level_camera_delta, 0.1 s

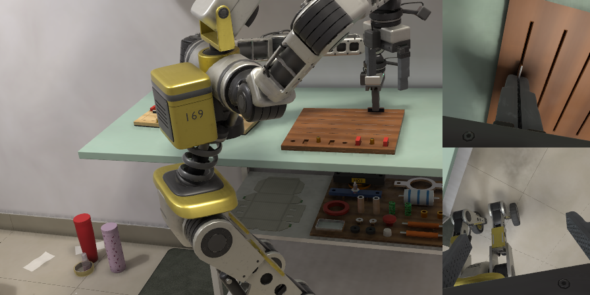R 313 485 1355, 0 100 0, 36 0 -93, 110. L 405 776 1906, 0 100 0, -34 0 -94, 1. Base. Camera 811, -5 41 91, 99 12 0

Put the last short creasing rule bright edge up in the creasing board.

R500500500 L500489500500500500499
